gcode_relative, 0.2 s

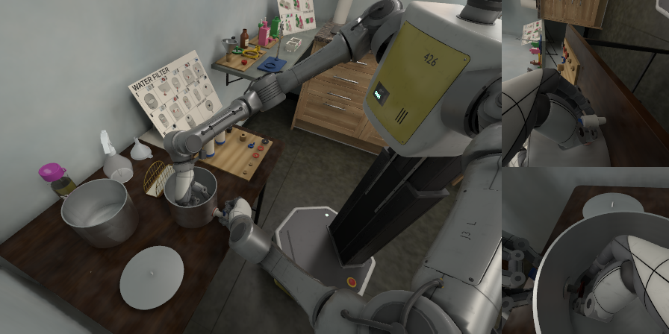R 623 58 41, -60 11 -80, 53 80 -29, 13, tips 15 29 134, 16 69 136, 7 48 68, -11 46 60. L 560 96 45, 58 -37 -73, 53 85 0, 15, tips 16 -35 135, 25 -67 135, 7 -65 135, -11 -47 60. Base. Camera 572 485 710, -13 -67 -73, -99 10 9

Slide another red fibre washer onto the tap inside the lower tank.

T1 G91 G1 X-4.4 Y3.0 Z0.8 A0.0 B0.0 C0.0 S0.0
T2 G91 G1 X0.0 Y0.0 Z0.0 A0.0 B0.0 C0.0 S0.3
